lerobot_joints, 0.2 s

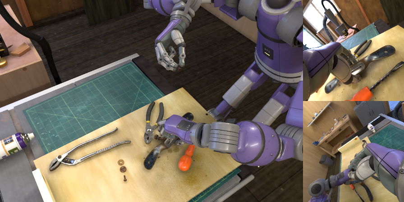R joints 106 45 -57 132 -129 69 -47, 505 7 1104, 21 89 -40, 93 -31 -22, 7, tips 16 34 124, 24 54 125, 6 58 126, -10 43 56. L joints 75 27 -20 89 78 -83 -42, 573 97 904, 9 -26 -96, -30 91 -28, 36, tips 15 -22 124, 24 -72 126, 6 -73 125, -10 -40 66. Torso joints 357. Camera 892 459 1618, -37 -55 -75, -84 55 1
{"right_j1.pos": 106.1, "right_j2.pos": 45.5, "right_j3.pos": -56.7, "right_j4.pos": 131.8, "right_j5.pos": -129.1, "right_j6.pos": 68.6, "right_j7.pos": -46.8, "right_grip.pos": 7, "right_thumb_x.pos": 15.7, "right_thumb_y.pos": 34.5, "right_thumb_z.pos": 124.3, "right_index_x.pos": 24.0, "right_index_y.pos": 54.4, "right_index_z.pos": 125.3, "right_middle_x.pos": 6.3, "right_middle_y.pos": 57.9, "right_middle_z.pos": 126.1, "right_ring_x.pos": -9.9, "right_ring_y.pos": 43.1, "right_ring_z.pos": 56.1, "left_j1.pos": 74.6, "left_j2.pos": 26.7, "left_j3.pos": -20.3, "left_j4.pos": 89.4, "left_j5.pos": 78.3, "left_j6.pos": -83.2, "left_j7.pos": -42.1, "left_grip.pos": 37, "left_thumb_x.pos": 15.4, "left_thumb_y.pos": -21.7, "left_thumb_z.pos": 124.2, "left_index_x.pos": 24.0, "left_index_y.pos": -72.3, "left_index_z.pos": 125.8, "left_middle_x.pos": 6.1, "left_middle_y.pos": -72.7, "left_middle_z.pos": 125.4, "left_ring_x.pos": -9.9, "left_ring_y.pos": -40.3, "left_ring_z.pos": 66.2, "t1.pos": 357.1}

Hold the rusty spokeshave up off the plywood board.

{"right_j1.pos": 106.1, "right_j2.pos": 45.5, "right_j3.pos": -56.7, "right_j4.pos": 131.8, "right_j5.pos": -129.1, "right_j6.pos": 68.6, "right_j7.pos": -46.8, "right_grip.pos": 0, "right_thumb_x.pos": 14.9, "right_thumb_y.pos": 44.8, "right_thumb_z.pos": 121.2, "right_index_x.pos": 23.2, "right_index_y.pos": 51.9, "right_index_z.pos": 124.8, "right_middle_x.pos": 5.9, "right_middle_y.pos": 50.1, "right_middle_z.pos": 122.9, "right_ring_x.pos": -9.8, "right_ring_y.pos": 43.1, "right_ring_z.pos": 56.1, "left_j1.pos": 74.5, "left_j2.pos": 26.7, "left_j3.pos": -20.3, "left_j4.pos": 89.3, "left_j5.pos": 78.3, "left_j6.pos": -83.1, "left_j7.pos": -42.2, "left_grip.pos": 33, "left_thumb_x.pos": 15.4, "left_thumb_y.pos": -27.0, "left_thumb_z.pos": 124.3, "left_index_x.pos": 23.9, "left_index_y.pos": -72.3, "left_index_z.pos": 125.7, "left_middle_x.pos": 6.9, "left_middle_y.pos": -73.6, "left_middle_z.pos": 125.4, "left_ring_x.pos": -9.9, "left_ring_y.pos": -40.2, "left_ring_z.pos": 65.5, "t1.pos": 357.0}
